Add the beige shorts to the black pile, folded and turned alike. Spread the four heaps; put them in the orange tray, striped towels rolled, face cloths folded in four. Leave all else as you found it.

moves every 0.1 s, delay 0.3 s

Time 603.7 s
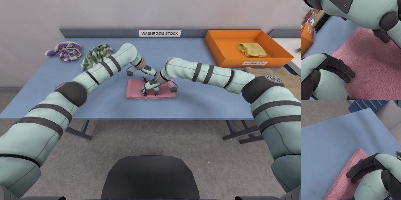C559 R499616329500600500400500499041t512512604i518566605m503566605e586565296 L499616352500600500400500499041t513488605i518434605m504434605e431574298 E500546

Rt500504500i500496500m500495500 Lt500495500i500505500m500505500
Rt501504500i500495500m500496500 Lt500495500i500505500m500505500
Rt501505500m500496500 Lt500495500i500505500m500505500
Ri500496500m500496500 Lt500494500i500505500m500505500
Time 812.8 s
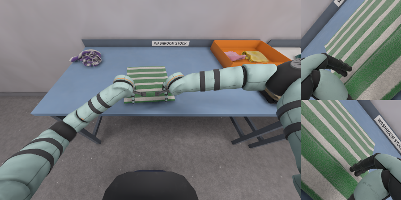C553 R521615346500600502493498600079t513493604i518585606m503585605e587543296 L475615343500600502507502400079t512507604i518415605m503415605e416596281 E500540

R499504498 L500504499
R500506498 L499505499
R500505499 L499505498
R500502499 L500502498
hold
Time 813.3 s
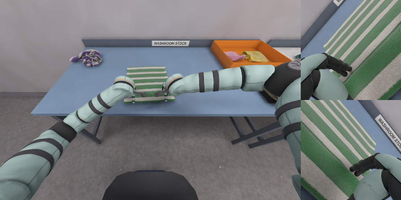C553 R521616346500600502493498600079t513493604i518585606m503585605e587544296 L475616343500600502507502400079t512507604i518415605m503415605e416596281 E500540

hold
hold
R500498498501500501500t500506500i500497500m500494500 L500499498t500494500i500504500m500505500
R500498496t500511500i500492500m500488500 L500499497501500500500t500488500i500509500m500511500
R500499496502500500500t500511500i500491499m500488500 L500498496502500500500t500488500i500510500m500512500
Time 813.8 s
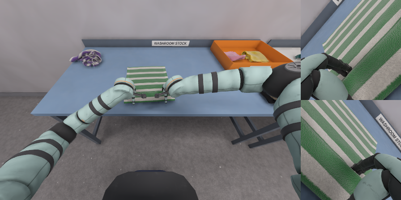C553 R521618346500600502493498600079t513493604i518585606m503585605e587545296 L475618343500600502507502400079t512507604i518415605m503415605e416597280 E500540

R500499496t500510499i500491499m500488500 L500498496502500500500t500490500i500510500m500512500
R500499496501500500500t500511500i500490500m500488500 L500499496t500489500i500510500m500512500
R501499496502500500500t500512500i500488500m500488500 L500499496502500500500t500487500i500510500m500512500
R501499496502500500500t500512500i500488500m500490500 L501498496t500489500i500510500m500511500
